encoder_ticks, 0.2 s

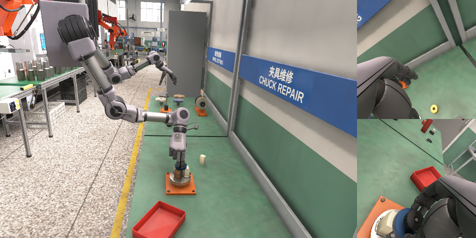R joints 18 -5 63 -38 -96 116, 455 -328 126, 1 1 -100, -38 -92 -1, 39, tips 15 20 124, 23 74 125, 5 74 125, -11 40 66, -27 38 59. L joints 26 26 93 25 -81 1, 592 425 351, 0 0 -100, -100 0 0, 96, tips 15 12 123, 26 -105 124, 5 -106 125, -16 -106 122, -40 -102 103. Torso joints 686. Base. Camera 124 -1228 685, 31 89 -34, 95 -31 4
2248,1987,2760,1616,955,3371,39,15,20,124,23,74,125,5,74,125,-11,40,66,-27,38,59,2339,2338,3108,2334,1122,2064,96,15,12,123,26,-105,124,5,-106,125,-16,-106,122,-40,-102,103,686,0,0,2048

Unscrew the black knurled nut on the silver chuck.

2371,2018,2602,1785,824,3698,30,16,29,123,23,69,124,5,69,124,-12,40,65,-27,38,58,2339,2339,3108,2335,1121,2064,96,15,12,123,26,-105,124,5,-106,125,-16,-106,122,-40,-102,103,686,0,0,2048
